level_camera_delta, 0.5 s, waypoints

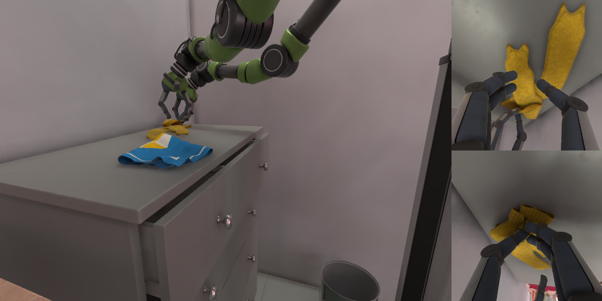R -198 108 1012, -23 94 -26, 93 13 -33, 0, tips 0 -7 147, 12 5 147, -12 5 147. L -189 77 871, -7 99 12, -98 -5 -20, 31, tips 0 25 146, 12 -23 146, -12 -24 147. Base. Camera 328, 0 24 97, 100 2 0

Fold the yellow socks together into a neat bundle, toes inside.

R500500501t500512494i500492496m500492496 L503546503497498498499t500499500i500501500m500500500 B500500500
